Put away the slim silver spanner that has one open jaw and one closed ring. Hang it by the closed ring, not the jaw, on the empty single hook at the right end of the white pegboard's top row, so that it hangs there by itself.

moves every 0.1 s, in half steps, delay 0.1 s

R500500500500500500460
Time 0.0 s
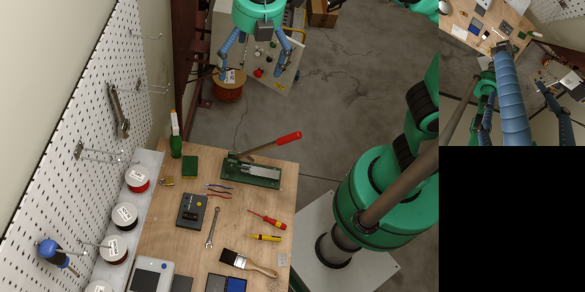C558 R527669413499600502407498537128e648637418

R500506500500502500460
R500518498500506500460
R499540496498512502500
R499564494495520505500
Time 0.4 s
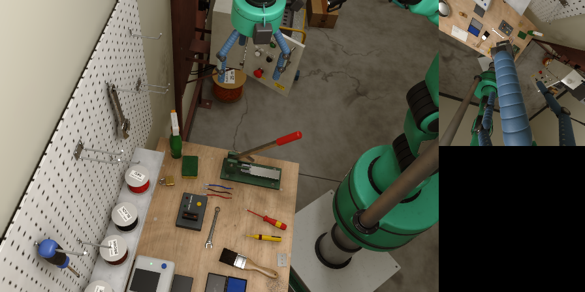C558 R526672412499600502409498540127e648636418

R497582492490530510460
R494596489486538515460
R494602487481544518462
R496600487475546521500
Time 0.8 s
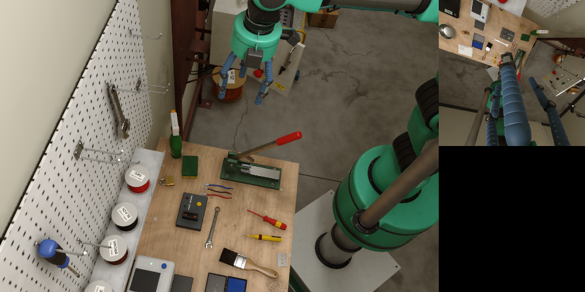C558 R525691410491600495421496561086e657634419

R496596489469546522500
R494590489467546520500
R494586489464546517500
R494582487462546515500
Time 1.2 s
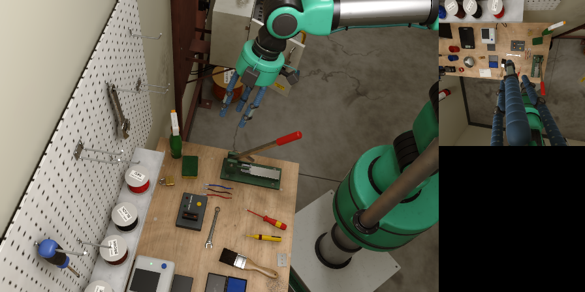C558 R524712407473594480447503585050e670633420

R494580489462546513500
R494578489461544509500
R494578489458542505500
R496578491456542502500
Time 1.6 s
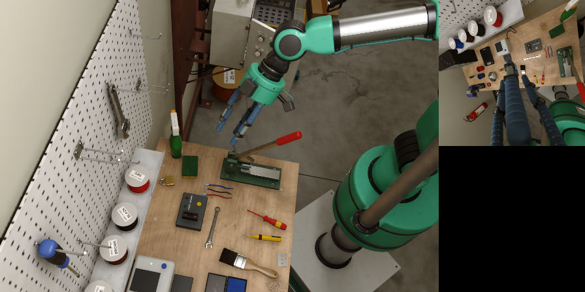C558 R522730405458584465477527594050e676632420

R496576491457540498500
R494576491456538494500
R494578489455538488500
R496578491456536481500
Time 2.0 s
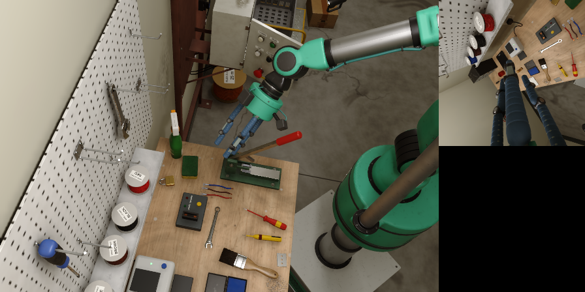C558 R521747402449572454506557582050e672633421

R496578491459534475500
R498580490462532470500
R498578490465532466500
R496578491469532461500
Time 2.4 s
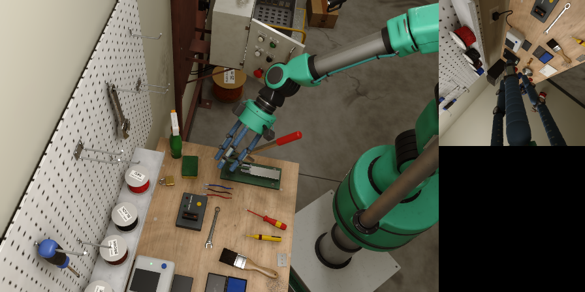C558 R521764400450568446538573557050e658635423

R496578491472532458500
R498578490474532458500
R501578492474530458500
R501580492476530458500
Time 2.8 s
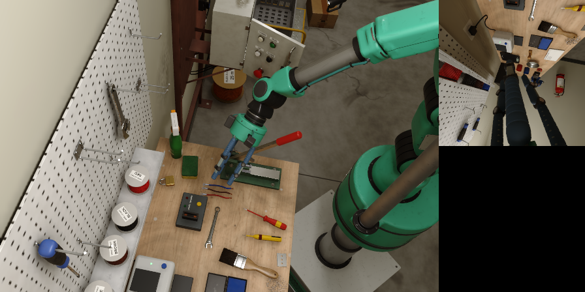C558 R520781398458570442570565528050e642639426

R499582492480532457500
R499582492482532456500
R501586492484534456500
R499588492484534454500
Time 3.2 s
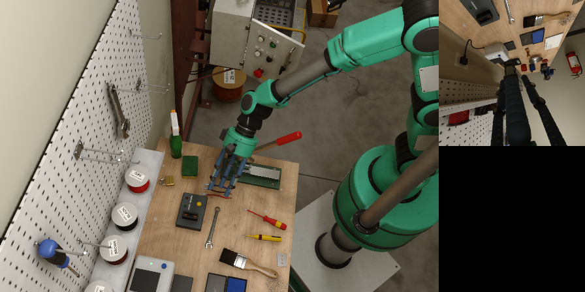C558 R520800396468573440592540500050e625645428

R501590492486534454500
R499596494488536455500
R499602494490536457500
R501604494493536459500
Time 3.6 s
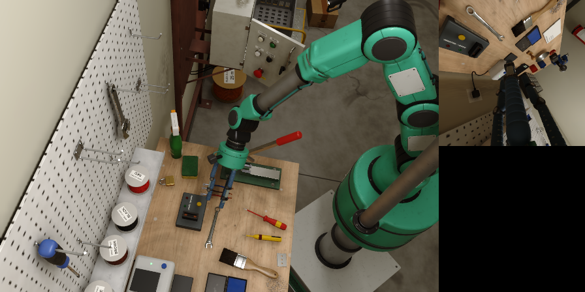C558 R520818395477576439597509475050e607655430

R499606496495534460500
R499606496496532464500
R500596498497528474500
R500578500497522482500
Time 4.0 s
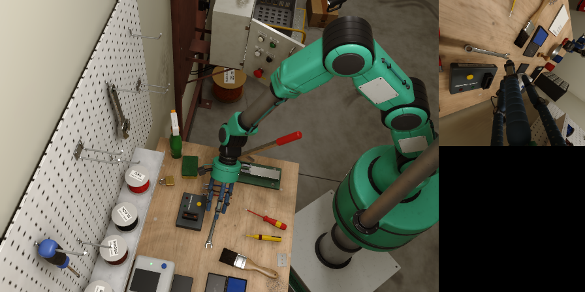C558 R519844394486578439583476450050e588670431

R502554500498514488500
R500534500501508494500
R500516498
R502506500500502500500
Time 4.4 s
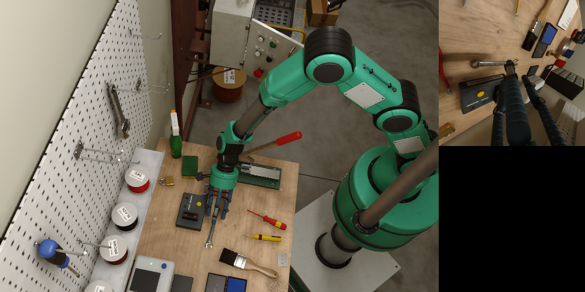C558 R519855394487579440576469443050e580679432

hold
hold
hold
hold
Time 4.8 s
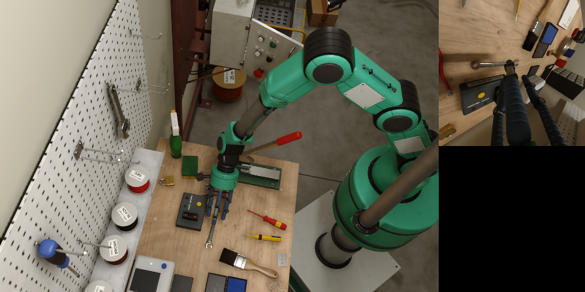C558 R520855394487579440576469443050e579679432

R500516498500500500480
R499532496
R498548490500502500500
R495552483
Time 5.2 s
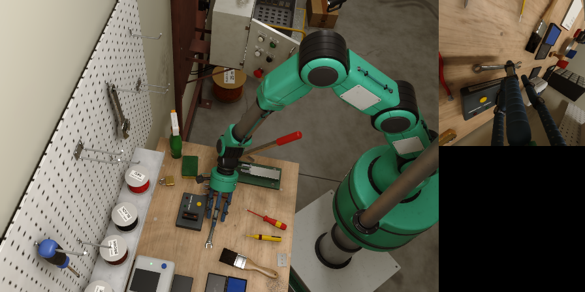C558 R519860393487579440576469443038e577682432

R497546482
R498534488
R499518496
R499512496
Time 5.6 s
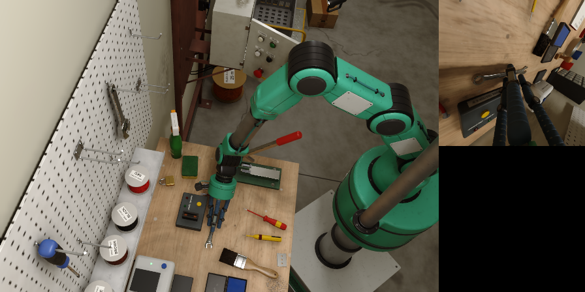C558 R519868390486579440576469442030e571690431

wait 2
R499510496
R499508496500500500490
R499508496500500500490
R499508496500500502490
hold
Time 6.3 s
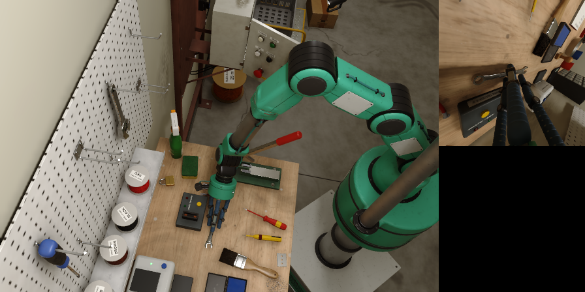C558 R519868390486579440575469442030e571690430

R499506496500500500490
R500504498500502500490
R500504498500500500490
R500504498500500500490
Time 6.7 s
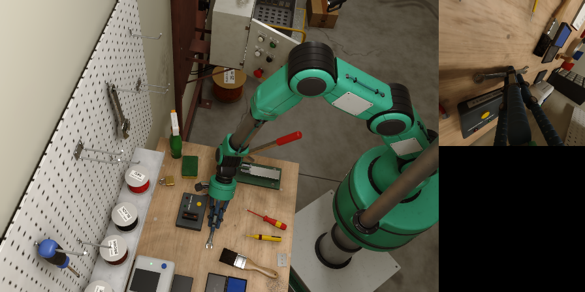C558 R519869390486579440575469442020e571690430

R500502498500500500491
R500502498500500500492
R500500498500500500492
R500490498500500500492
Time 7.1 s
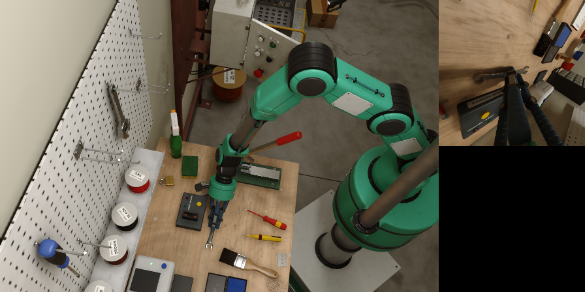C558 R519869390486579440576469442017e571690430

R500476500
R500450502
R501426504498498502500
R499406506499492508500
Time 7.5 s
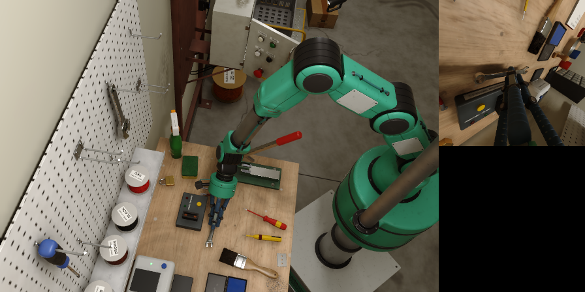C558 R518861390486579440576470442017e574686430

R502396510500484512500
R500392512499478518500
R501392516498472525500
R499394518497464531500
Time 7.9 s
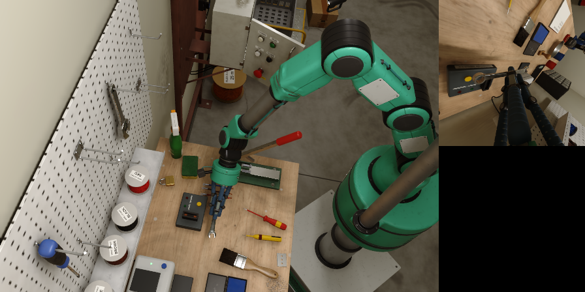C558 R519839392484577439585480452017e588671430

R501396518500460536500
R499402518503458540500
R501406518505458540500
R500410520507460539500
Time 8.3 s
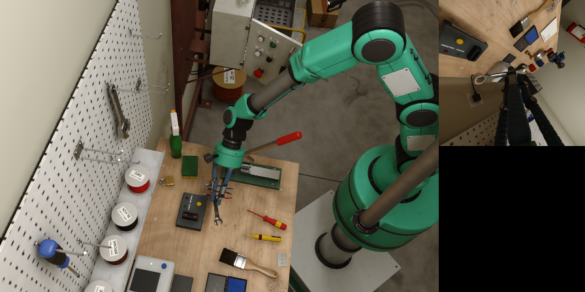C558 R519817396481573435598507479017e602659432

R498410523510464543500
R496408525514468546500
R494408525519474547500
R495406527523480547500
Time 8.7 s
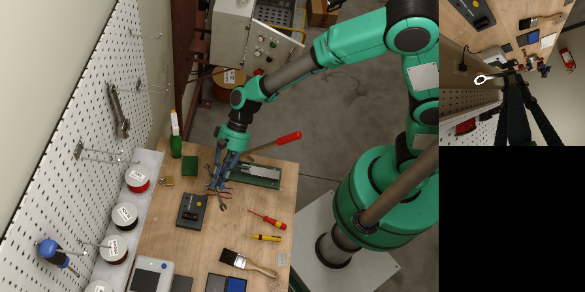C558 R518800401475572436593535504017e618649432

R495404529527486548500
R495402531534490545500
R493402532540494540500
R492402534544498533500
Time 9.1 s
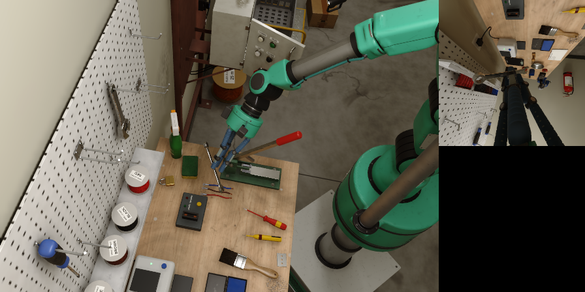C558 R517779407456572447574563524017e642640428

R492402536547500526500
R494410534546500516500
R493422530540500509500
R489428528537500504500
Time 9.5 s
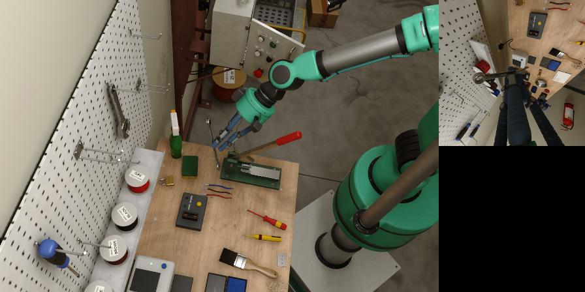C558 R516759414442576471561564547017e665634422

R490426526535498500500
R491424528532498496500
R489420530531496492500
R486410535530492488500
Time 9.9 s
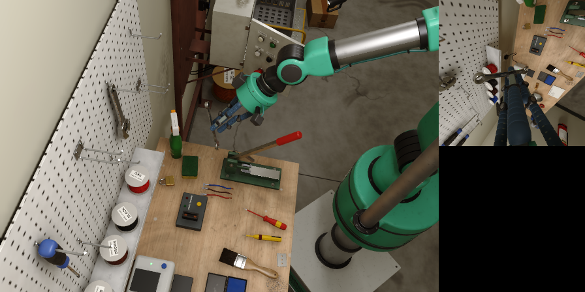C558 R514741421442581492559548565017e674633420

R484402537528486485500
R481402540523482484500
R476404539518484485500
R474404535511488484500
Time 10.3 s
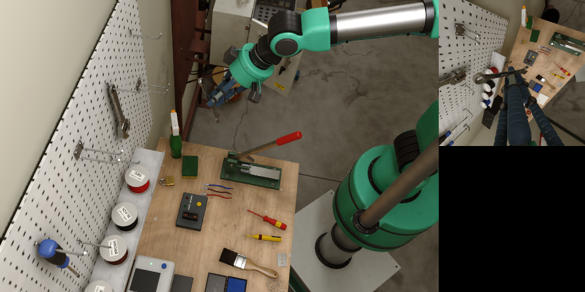C558 R511720429451587502554529579016e673632420

R469404532507494484500
R461408531502502487500
R458416528501504492500
R461434521501504494500
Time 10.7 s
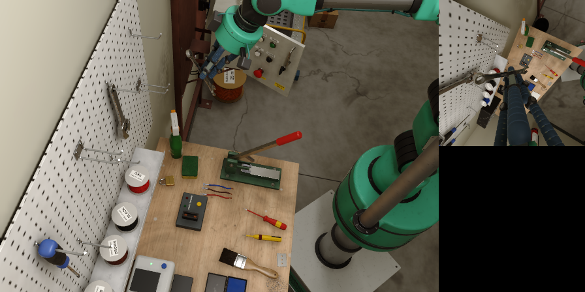C558 R504699436460592503554520582016e662633421

R468456512
R477472506500502498500
R489484504
hold
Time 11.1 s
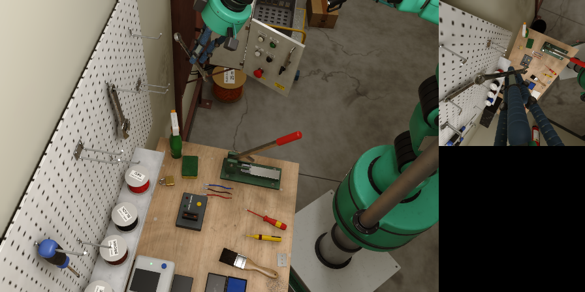C558 R498690439463593504555519581016e652635423

hold
hold
hold
R492492503499500494500
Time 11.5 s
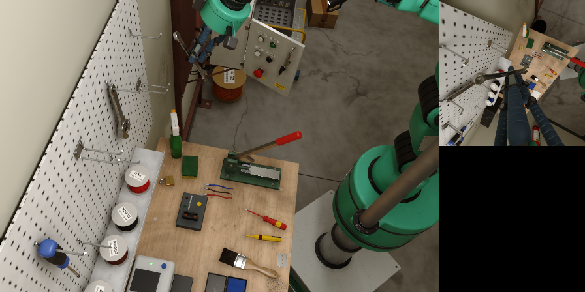C558 R498690439463593504556519581016e651635423

R485486507498500486500
R475484510498500476500
R472488511497502472500
R479494506498502476500
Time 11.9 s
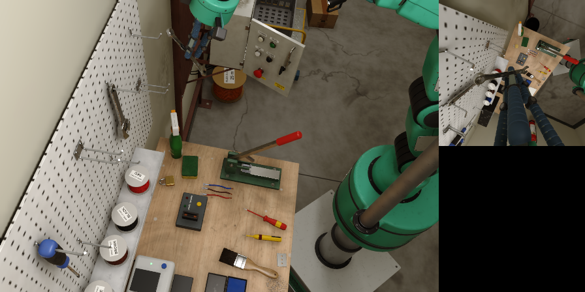C558 R495688440472596503557514581017e641638424

R489502504499500482500
R494506501500500490500
R490510502499500496500
R490516502
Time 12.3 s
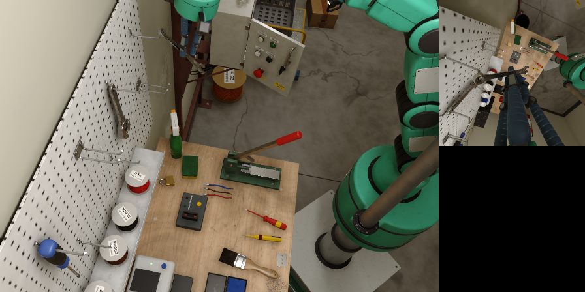C558 R491687441485599502559507580016e626643426

R494516501501500504500
R494516501501500508500
R490516502500500512500
R482522503502500522500
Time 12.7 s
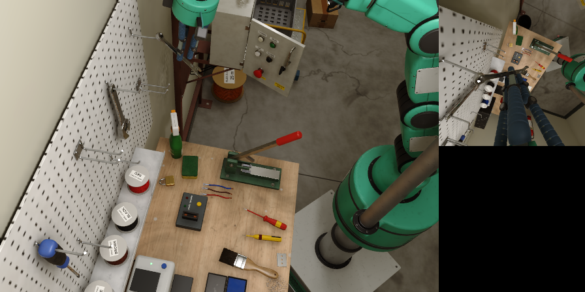C558 R489692441482598502559509580017e626643426

R478522504503500530500
R480516502504500534500
R476514502504500534500
R474514503504500534500
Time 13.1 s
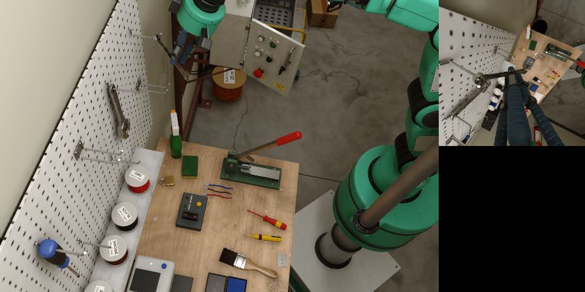C558 R484697442463593504556519581017e637639425

R474510503504500534500
R474508505504500534500
R470510505504500534500
R470510503504500534500
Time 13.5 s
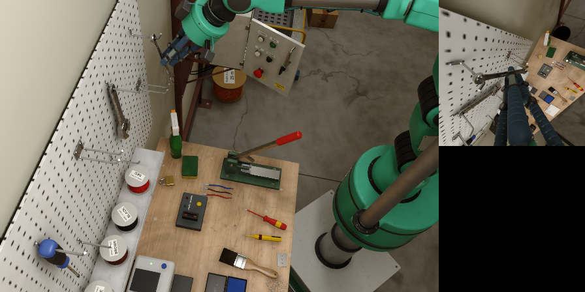C558 R478699443442581507550529581017e647636423

R472508503504500532500
R478508504502500524500
R488506502500500514500
R494502501
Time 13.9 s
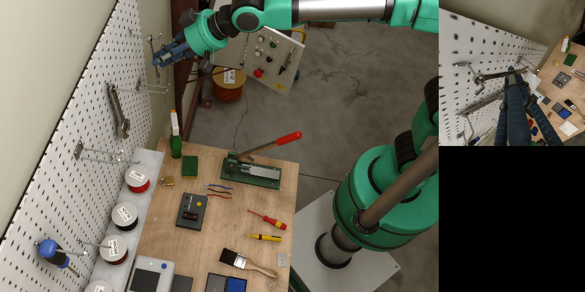C558 R473702444427568509544537582017e652635423

R500500500500500502500
hold
hold
R500500498500500500528
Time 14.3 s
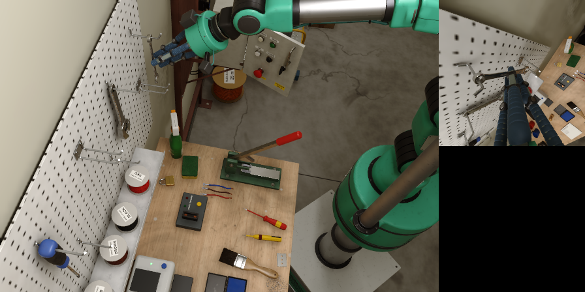C558 R473702444426567509543538582016e653635423

hold
hold
hold
R500500500
hold
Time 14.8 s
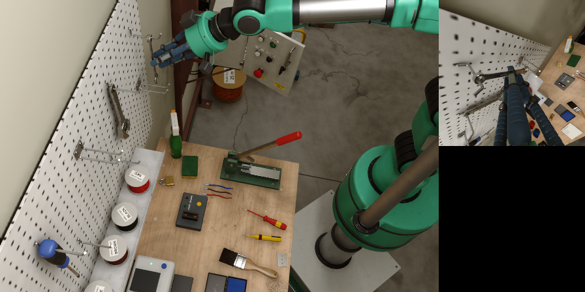C558 R472702444426566509543538582020e653635423

hold
hold
R506498499
R518498499
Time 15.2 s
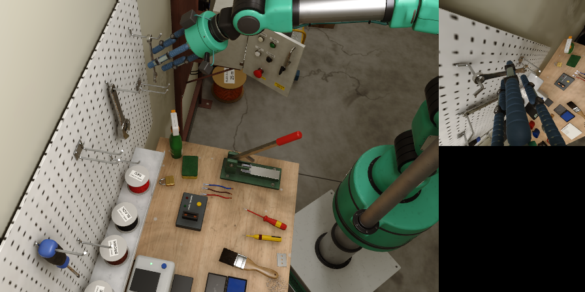C558 R472702444426566509543538582045e653635423

R538498495
R562498493
R577496490500500502500
R584494491
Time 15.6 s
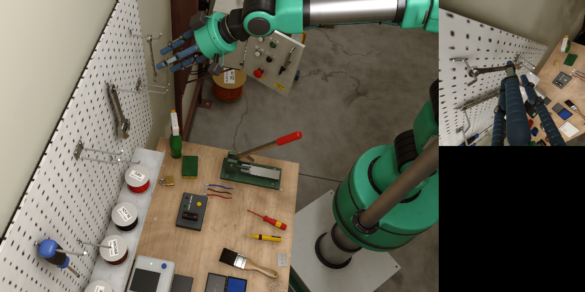C558 R480702443426566509543538582045e661634422

R582492492500500502500
R578492492
R568492492500500500500
R546494494
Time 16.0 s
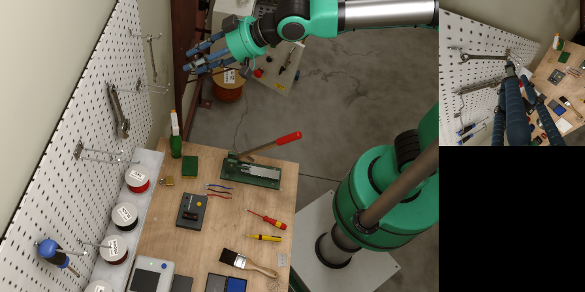C558 R496700441424564509542539582045e679632420

R522498498
R508500499
R502498500
hold
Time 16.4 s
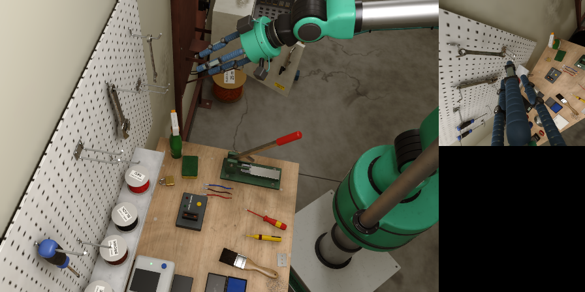C558 R505699440424564509542539582045e686633419

hold
hold
hold
hold
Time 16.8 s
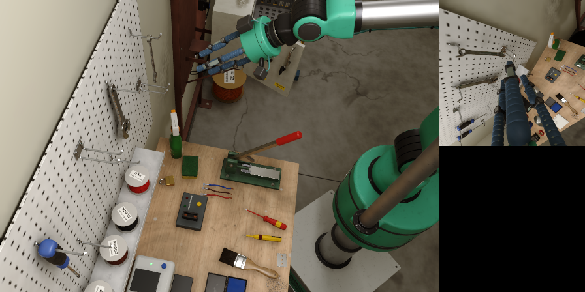C558 R505699440424564509542538582045e686633419

hold
hold
hold
hold
